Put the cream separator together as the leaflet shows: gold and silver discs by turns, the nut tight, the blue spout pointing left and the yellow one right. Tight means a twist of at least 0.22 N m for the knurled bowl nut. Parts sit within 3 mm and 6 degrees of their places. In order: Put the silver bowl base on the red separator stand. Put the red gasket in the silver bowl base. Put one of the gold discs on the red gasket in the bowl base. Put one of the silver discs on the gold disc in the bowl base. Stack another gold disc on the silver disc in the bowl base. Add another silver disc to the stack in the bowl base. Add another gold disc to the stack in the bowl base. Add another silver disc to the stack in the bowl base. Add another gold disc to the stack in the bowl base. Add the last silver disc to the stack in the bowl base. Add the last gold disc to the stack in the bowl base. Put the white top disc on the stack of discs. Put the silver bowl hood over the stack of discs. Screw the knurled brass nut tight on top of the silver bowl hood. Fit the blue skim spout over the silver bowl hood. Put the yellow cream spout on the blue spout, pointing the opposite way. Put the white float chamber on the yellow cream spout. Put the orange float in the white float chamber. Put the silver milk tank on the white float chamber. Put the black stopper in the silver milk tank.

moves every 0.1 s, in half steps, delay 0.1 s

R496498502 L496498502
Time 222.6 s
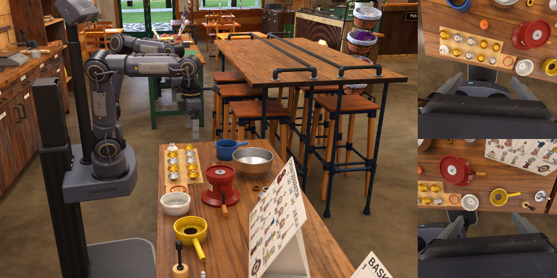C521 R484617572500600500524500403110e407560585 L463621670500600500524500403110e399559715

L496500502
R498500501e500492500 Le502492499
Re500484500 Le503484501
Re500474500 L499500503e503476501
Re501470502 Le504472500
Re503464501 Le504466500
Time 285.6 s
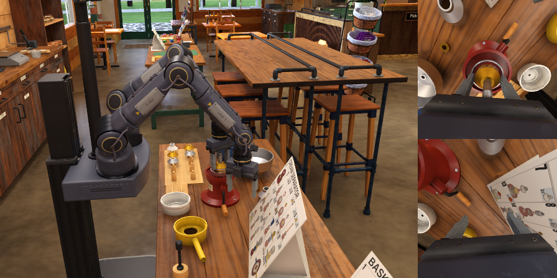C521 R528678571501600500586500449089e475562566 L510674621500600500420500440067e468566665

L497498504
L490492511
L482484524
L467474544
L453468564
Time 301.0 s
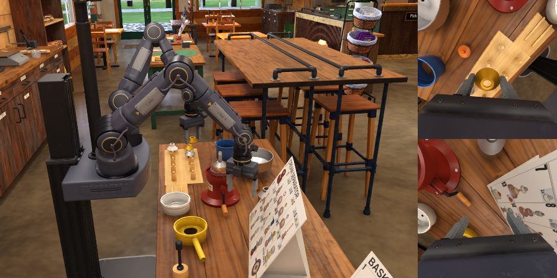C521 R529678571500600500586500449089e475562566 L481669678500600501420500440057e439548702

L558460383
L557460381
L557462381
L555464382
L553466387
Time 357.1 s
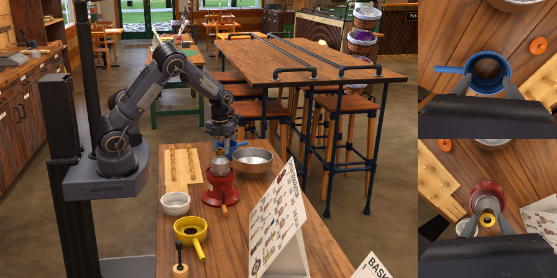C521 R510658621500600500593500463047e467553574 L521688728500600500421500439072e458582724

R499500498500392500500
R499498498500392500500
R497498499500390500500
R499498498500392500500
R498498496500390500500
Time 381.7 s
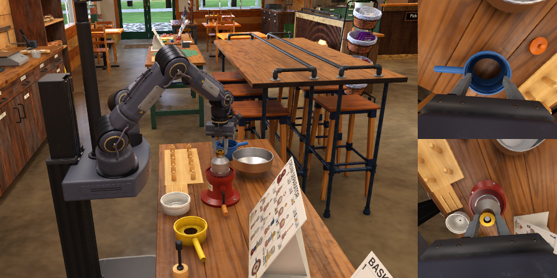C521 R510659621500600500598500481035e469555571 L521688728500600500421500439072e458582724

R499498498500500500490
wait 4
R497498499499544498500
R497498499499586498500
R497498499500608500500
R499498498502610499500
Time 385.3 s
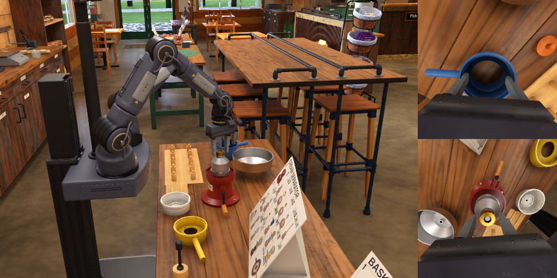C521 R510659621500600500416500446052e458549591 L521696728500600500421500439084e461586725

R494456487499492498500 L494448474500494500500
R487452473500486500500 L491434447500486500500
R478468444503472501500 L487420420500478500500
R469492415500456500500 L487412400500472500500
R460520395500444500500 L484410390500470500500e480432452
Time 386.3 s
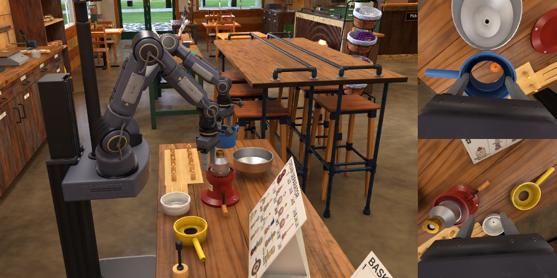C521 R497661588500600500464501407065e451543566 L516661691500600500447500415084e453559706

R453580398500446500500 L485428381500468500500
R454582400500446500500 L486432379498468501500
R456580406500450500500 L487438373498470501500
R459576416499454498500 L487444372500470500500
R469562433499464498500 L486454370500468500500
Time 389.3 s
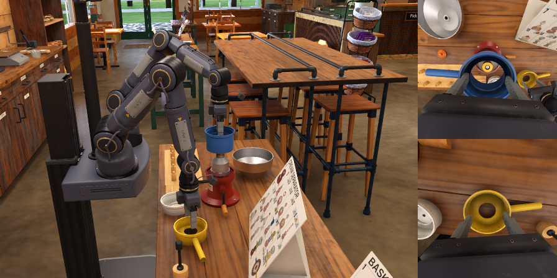C521 R481695551500600500531500405071e467559547 L510638621500600500504500400084e454552670

L496514502
L496532502
L499546503
L499554503500498500500
L499556503
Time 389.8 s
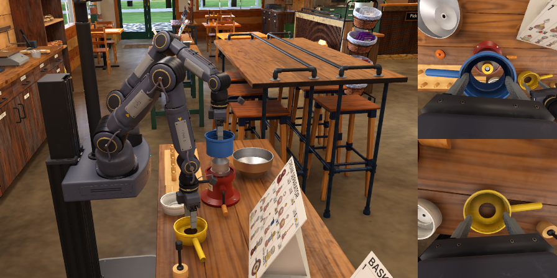C521 R481695551500600500531500405071e467559547 L509644621500600500504500400084e456553669

L496556502
L496554502
L498550501
L498542501
L496532502
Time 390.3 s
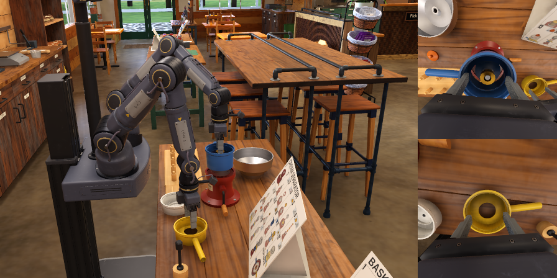C521 R481695551500600500531500405071e467559547 L509658621500600500505500400084e461558667

L497524504
L499520503
L499516503
L498508501
hold
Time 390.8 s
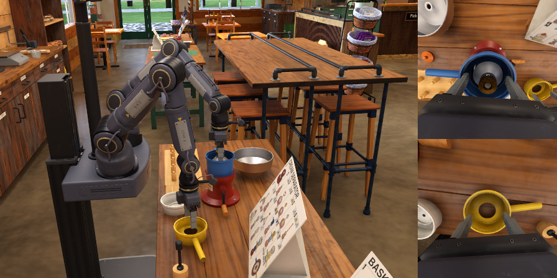C521 R481695551500600500531500405071e467559547 L510665621500600500505500400084e463561665

hold
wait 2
R498506501 L496500502500500500490
R496514502
R496526502
R496532502
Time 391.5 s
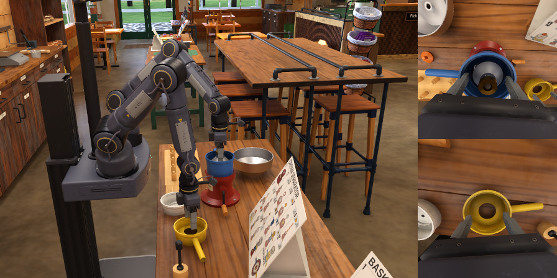C521 R481697551500600500531500405071e469560548 L509666621500600500505500400084e463561665

R498530501
R498518501500500500514
R498508501
hold
hold
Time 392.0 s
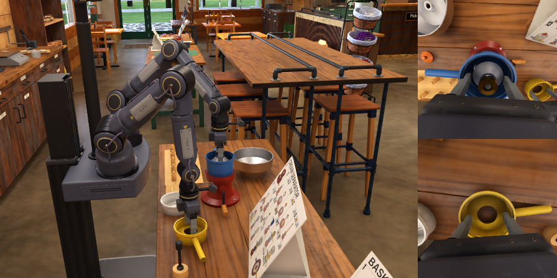C521 R481703551500600500531500405071e475566549 L509666621500600500505500400074e463561665

hold
hold
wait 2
R496496502 L498496501
R496484502 L498484501
R500464504 L499468503
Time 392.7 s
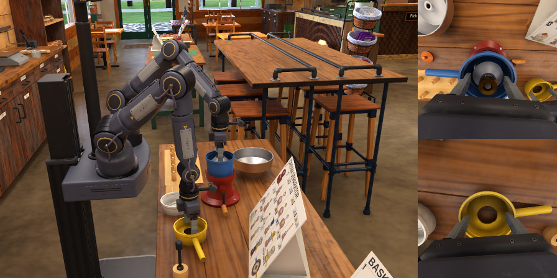C521 R481703551500600500531500405083e475566549 L509665621500600500505500400074e463561665

R504432514 L497442504
R508406527500502500500 L497424508500502500500
R516388548500504500500e408422501 L496422520499506498500
R526382570500506500500e410432511 L495438537500508500500
R533388584500506500500 L494472562500512500500
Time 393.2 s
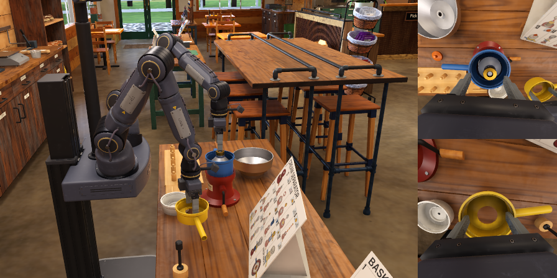C521 R483682558500600500529500404083e459552548 L509650623500600500502500400074e458555669

R538396595500506500500 L492500583500516500463
R539400603500506500500 L488524607500518500500e488494569
R540406605500508500500 L488538620500518500500
R543412606500508500500 L488550627500518500500
R544418610500510500500 L488556625500518500500
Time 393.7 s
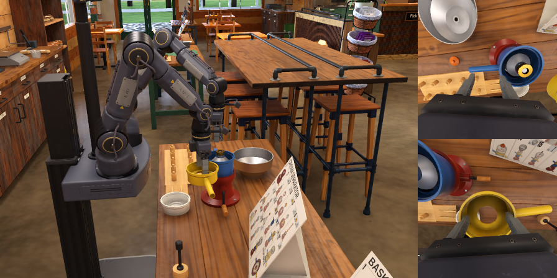C521 R493656582500600500523500403083e445542554 L507654648500600500488500401049e453552684

R548428617500510500500 L488564620500516500500
R549440619502510499500 L490570617502514499500
R550456616502510499500 L492580610502514499500
R544476603502510499500 L493588598500512500500
R534500577500508500500 L492600579500510500500
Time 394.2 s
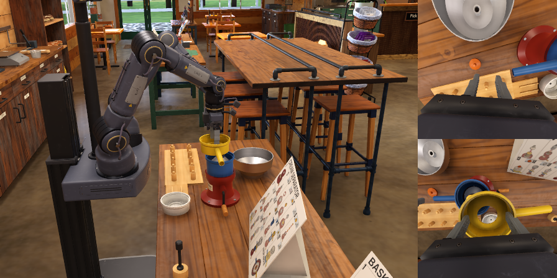C521 R505641611500600500514500401083e451543567 L505672677500600500475500403037e454556698

R524516555 L495608564
R512526525 L495600537502504499500
R503526507 L498582519
R498516496 L497556504
L498536501
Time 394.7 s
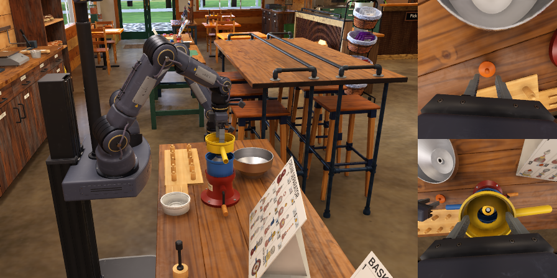C521 R510646621500600500512500401083e459547576 L504696689500600500471500404037e464570704

L499514498
hold
hold
R497498499500502500500
hold
hold
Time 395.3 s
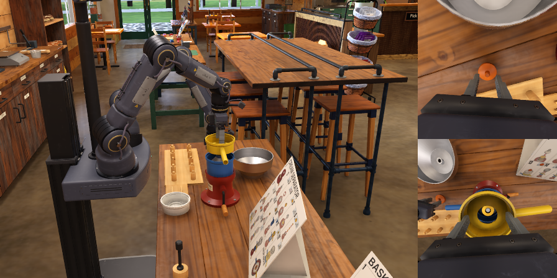C521 R510646621500600500511500401083e459547576 L504700689500600500471500404037e466573704

hold
hold
R498498496 L499498498
hold
hold
L499500498
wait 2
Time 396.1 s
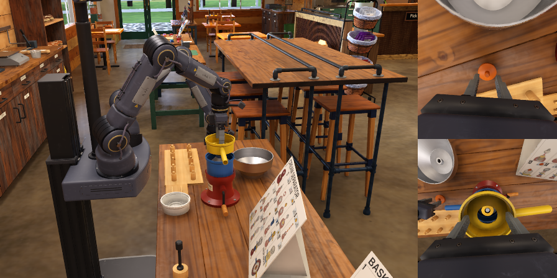C521 R510646621500600500511500401083e459547576 L504700689500600500471500404037e467573703

R496506497
R496512497
R498522496
R499526498
R497528499
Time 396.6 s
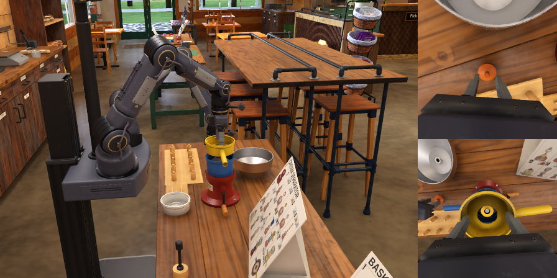C521 R510649621500600500511500401083e460548577 L504700689500600500471500404037e467573703

R497524499
R497520499
R497514499
R498508501
hold
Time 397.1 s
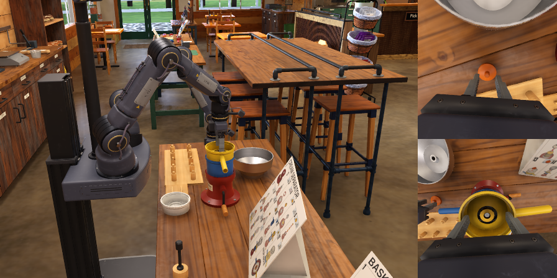C521 R510655621500600500511500401083e462550578 L504700689500600500471500404037e467573703

hold
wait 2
R499498498500498500490
hold
hold
R497498499499500498495
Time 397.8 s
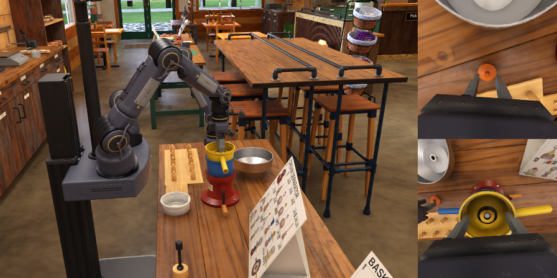C521 R510655621500600500512500401078e463550578 L504700689500600500471500404037e467573703

hold
hold
R497492499
R497478499
R495462498500498500500
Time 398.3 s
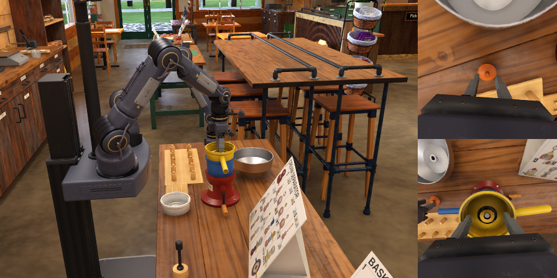C521 R510655621500600500511500401073e462550579 L504700689500600500471500404037e467573703

R487448495500494500500
R465454486500484500500
R435472475500468500500
R410502463500452500500
R393532455501440502500
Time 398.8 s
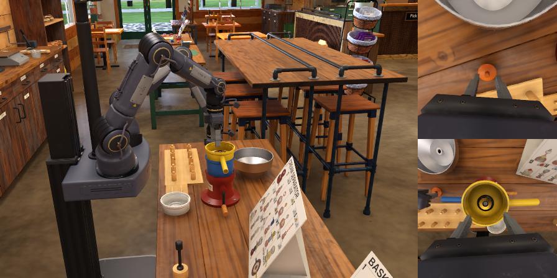C521 R503645618501600500523500403073e454544572 L504700689500600500471500404037e467573703

R389560450501436502500
R399578454500438500500
R407594457500438500500
R418604461498442501500
R427612466498446501500
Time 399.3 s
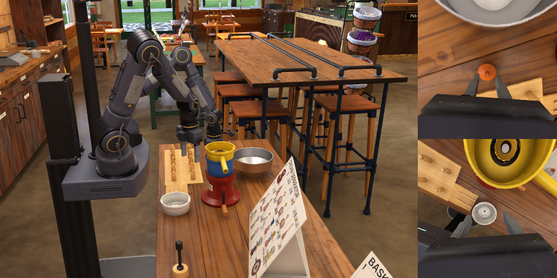C521 R478661607501600500570500429073e449542565 L504700689500600500471500404037e467573703

R436618470500452500500
R453608480502466499500
R468598488500478500500
R484574494500490500500
R495548498500496500500
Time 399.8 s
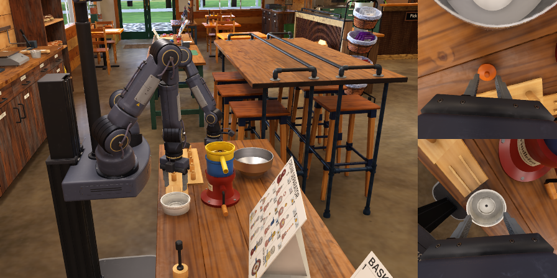C521 R464689600500600500591500459073e463553593 L504700689500600500471500404037e467573703

R499526498
hold
R499502498
hold
hold
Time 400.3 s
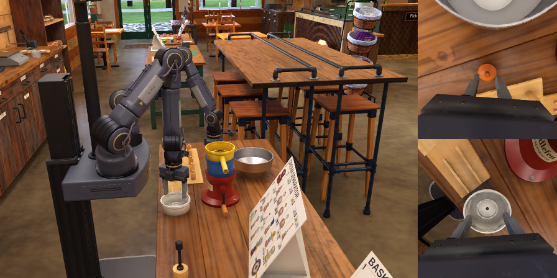C521 R463696600500600500592500460073e463560608 L504700689500600500471500404037e467573703

hold
R498508501
R498516501
R499526498
R499532498e498546563
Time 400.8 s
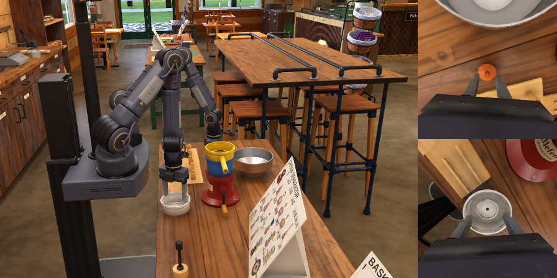C521 R463698600500600500592500460073e463562611 L504700689500600500471500404037e467573703

R499528498e497542554
R497520499499500498513e500530533
Re502514510
R497502499502500499500
hold
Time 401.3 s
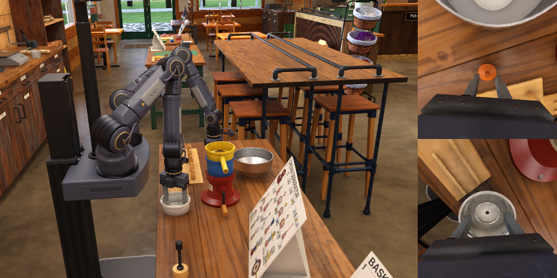C521 R463704600500600499592500460073e463570621 L504700689500600500471500404037e467573703

hold
hold
R499498498
R499486498
R497468499
R496438502
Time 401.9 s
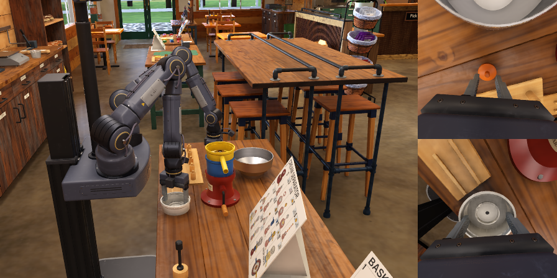C521 R463703600500600500592500460084e463569620 L504700689500600500471500404037e467573703

R498414501
R507394501500502500500e492404261
R511384499500504500500
R514372502500506500500
R517368508500506500500
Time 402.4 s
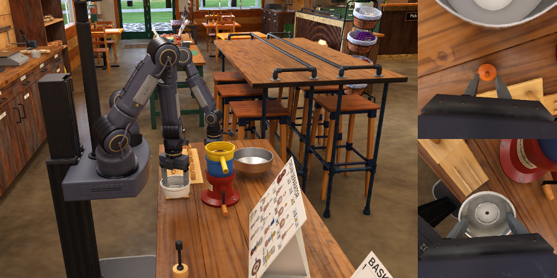C521 R465681600501600500591500459084e459547577 L504700689500600500471500404037e467573704

R528368513501510502500
R541370521501512502500
R558378530501516502500
R575396538501518502500
R594420546501520502500
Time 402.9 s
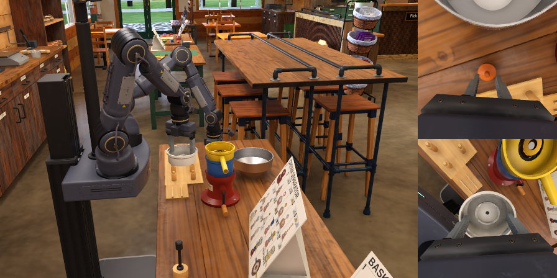C521 R474648604501600500587499450084e438539555 L504700689500600500471500404037e467573704

R613446553500520500500
R613476553500516500500
R609494553502514499500
R586508542502510499500
R564516530
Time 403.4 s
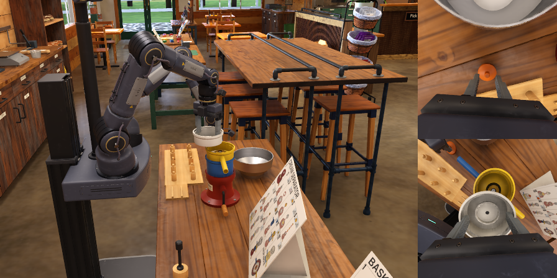C521 R500636616500600500578500438084e452544564 L504700689500600500471500404037e467573703

R536520516499504498500
R514524507
R501518502
R497508499
hold
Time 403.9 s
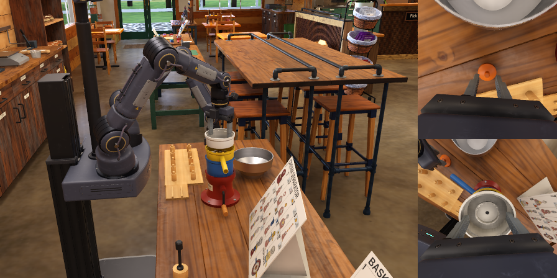C521 R509641621500600499576500435084e460548570 L504700689500600500471500404037e467573703

hold
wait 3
R497504499
R500510500
R499516498
R499518498
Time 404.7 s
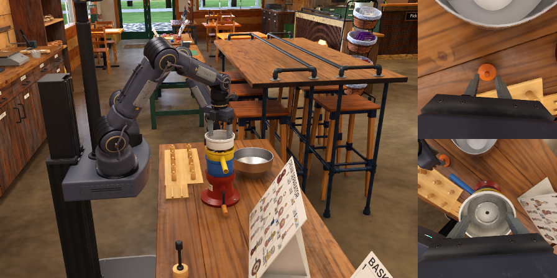C521 R510642621500600500576500435084e460548570 L504700689500600500471500404037e467573703

R497518499
R497514499
R498506501
hold
hold
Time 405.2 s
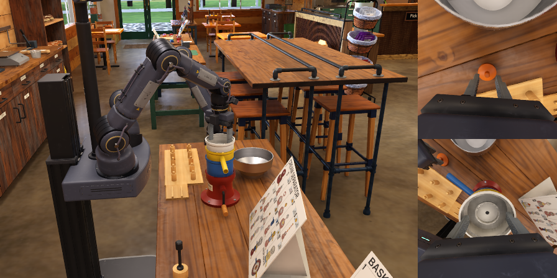C521 R510646621500600500576500435084e462549571 L504700689500600500471500404037e467573703

R497498499
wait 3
R497498499502500499490 L497512499
R497498499502500499490 L498526501
R499498498500500500490 L498532501
R499498498500500500497 L500528500500500500471
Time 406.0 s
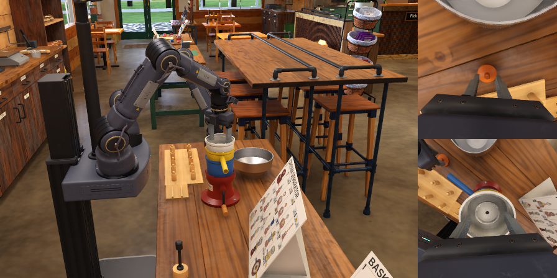C521 R510646621501600500576500435074e462549571 L504703689500600500471500404037e468575703

L497518499
R497500499
hold
hold
L499498498
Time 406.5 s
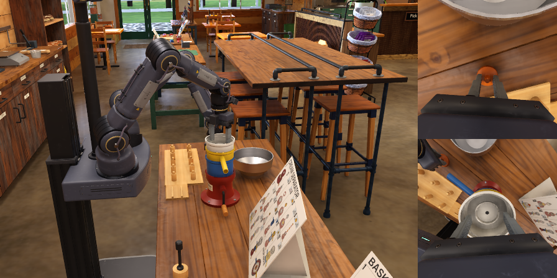C521 R510646621501600500576500435072e462549571 L504706689500600500471500404018e470578703

hold
hold
L499496498
L497484499
L499466498
L498438496500502500500e469462514
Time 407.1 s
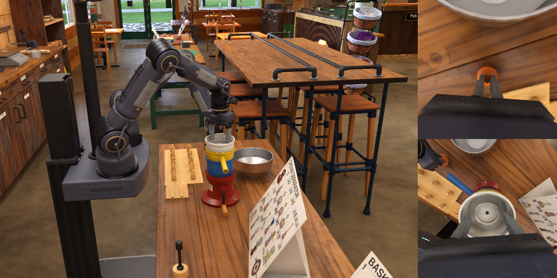C521 R510646621500600500576500435072e462549571 L504705689500600500471500404013e469577703

R497496499 L498408492
R497484499 L500384485500504500500
R496468497 L500372471500508500500
R495454489 L502370457500512500500
R492450477 L502374444500514500500
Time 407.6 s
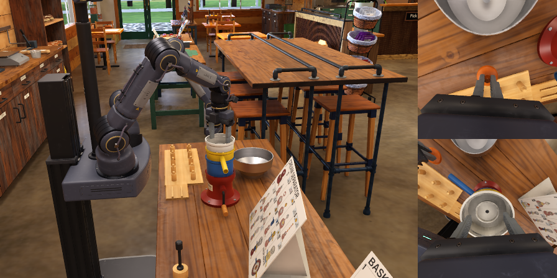C521 R510643621500600500576500435072e461548570 L504682686501600500467500405013e457562704

R482460447 L503380430501516502500
R471480414 L503384421501520502500
R462502385 L505392412498522501500
R459516374498500501476 L507400406498524501500
R456526368 L508408399500526500500
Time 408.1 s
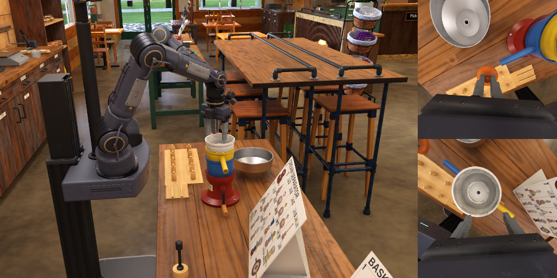C521 R505636605501600501576500435072e450543559 L506651668500600500453500412013e446551698

R456532368 L507416391500526500500
R458538367 L507432382500528500500
R460538371 L507452378500528500500
R461542368500500500500 L508474379500528500500
R462542372 L506490394500524500500
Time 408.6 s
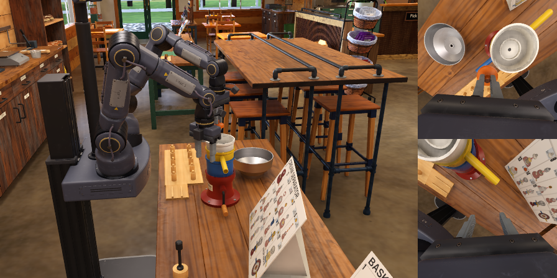C521 R494645571500600500576500435049e435541547 L508632640500600500433500425013e450550686

R463542374 L505504421500518500500
R461544375 L501512445499512498500
R462544370 L500520471
R463544374 L498520492e513510500
R463544374 L499514503
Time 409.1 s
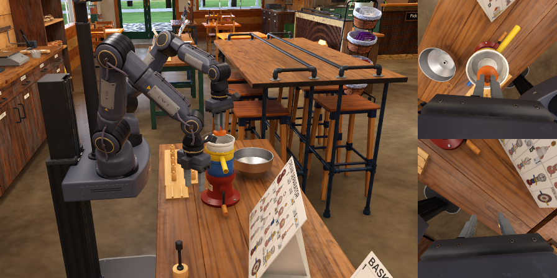C521 R485657537500600501576500435048e430542541 L510633620500600500423500436013e457554675

R462546372
R464544380
R469540395
R475534419
R482528442 L497500504
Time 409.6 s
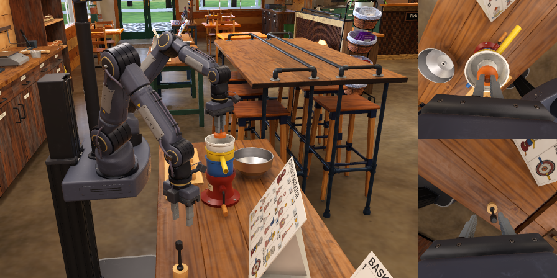C521 R477668507500600501576500435048e436547532 L510635620500600500423500436013e458555676

R491526471
R498524490
hold
hold
R497498504
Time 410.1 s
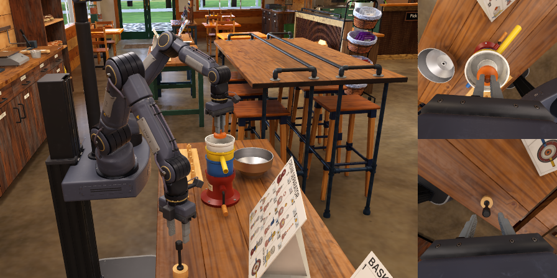C521 R475675498500600500576500435048e440552527 L510635621500600500423500436013e458555676

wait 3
R498498501
hold
R499498503 L497498504
hold
hold
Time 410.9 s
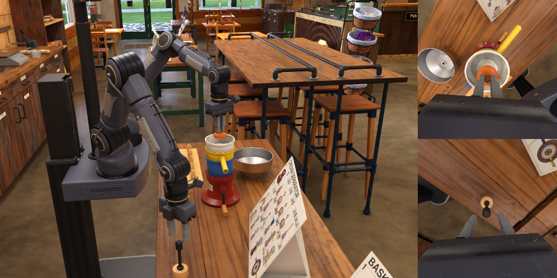C521 R475675499500600500576500435048e440552527 L510635621500600500423500436013e458555676

hold
L497512504
L497528504
L497544504
L499550503
L498546501
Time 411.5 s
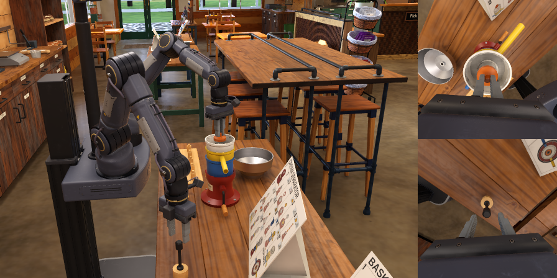C521 R475675499500600500576500435048e440552527 L510640621500600500423500436013e459556676

L498532501500500500521
L496516502
hold
hold
hold
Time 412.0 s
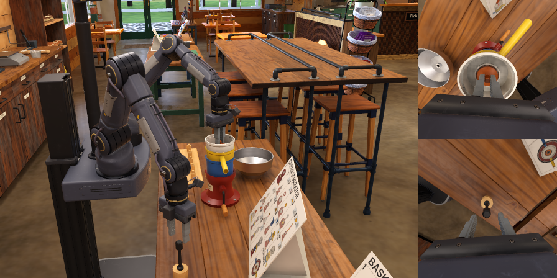C521 R475675499500600500576500435048e440552527 L509648621500600500424500436015e461558675

hold
L498496501
L498484501
L499470503
L501452506
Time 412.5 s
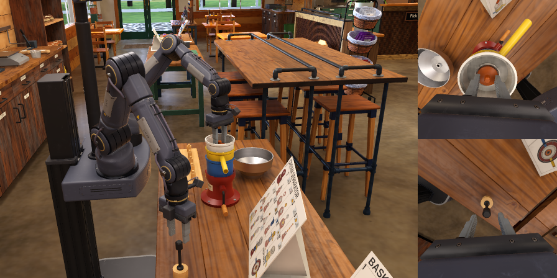C521 R475675499500600500576500435048e440552527 L510647621500600500424500436034e461558675

L507444515
L522450538
L538470564
L558492592
L569512605500502500512
